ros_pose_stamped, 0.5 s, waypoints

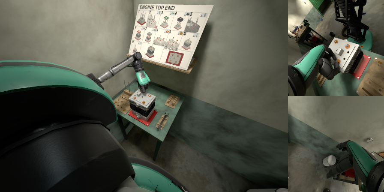R 378 -441 493, 0 0 -100, 100 0 0, 96, tips 15 -12 123, 21 106 124, 4 106 125, -13 107 122, -28 104 102. L 412 405 189, 1 0 -100, 34 94 0, 2, tips 18 -34 106, 18 -58 108, 6 -45 63, -10 -42 57, -22 -42 51. Base. Head 43 45. Camera 63 55 641, 51 48 -71, 68 -73 -1
right_pose: {position: {x: 0.3777, y: -0.4406, z: 0.4927}, orientation: {x: -0.707, y: -0.707, z: 0.000, w: 0.000}}
right_gripper: {position: 0.0960}
right_thumb: {thumb_x: 0.0149, thumb_y: -0.0120, thumb_z: 0.1231}
right_index: {index_x: 0.0211, index_y: 0.1056, index_z: 0.1242}
right_middle: {middle_x: 0.0039, middle_y: 0.1063, middle_z: 0.1253}
right_ring: {ring_x: -0.0126, ring_y: 0.1067, ring_z: 0.1216}
right_little: {little_x: -0.0282, little_y: 0.1044, little_z: 0.1022}
left_pose: {position: {x: 0.4120, y: 0.4049, z: 0.1890}, orientation: {x: 0.175, y: 0.985, z: 0.000, w: 0.004}}
left_gripper: {position: 0.0018}
left_thumb: {thumb_x: 0.0178, thumb_y: -0.0343, thumb_z: 0.1056}
left_index: {index_x: 0.0183, index_y: -0.0576, index_z: 0.1080}
left_middle: {middle_x: 0.0064, middle_y: -0.0446, middle_z: 0.0626}
left_ring: {ring_x: -0.0103, ring_y: -0.0416, ring_z: 0.0568}
left_little: {little_x: -0.0218, little_y: -0.0417, little_z: 0.0512}
base: {forward: 0.0000, left: 0.0000, turn_left: 0.000}
head: {pan: 0.751, tilt: 0.784}

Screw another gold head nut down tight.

right_pose: {position: {x: 0.3777, y: -0.4398, z: 0.4931}, orientation: {x: -0.707, y: -0.707, z: 0.000, w: 0.000}}
left_pose: {position: {x: 0.4115, y: 0.4058, z: 0.1877}, orientation: {x: 0.173, y: 0.985, z: 0.001, w: 0.004}}
left_gripper: {position: 0.0053}
left_thumb: {thumb_x: 0.0174, thumb_y: -0.0318, thumb_z: 0.1056}
left_index: {index_x: 0.0183, index_y: -0.0592, index_z: 0.1081}
left_middle: {middle_x: 0.0064, middle_y: -0.0447, middle_z: 0.0624}
left_ring: {ring_x: -0.0101, ring_y: -0.0428, ring_z: 0.0556}
left_little: {little_x: -0.0211, little_y: -0.0409, little_z: 0.0516}
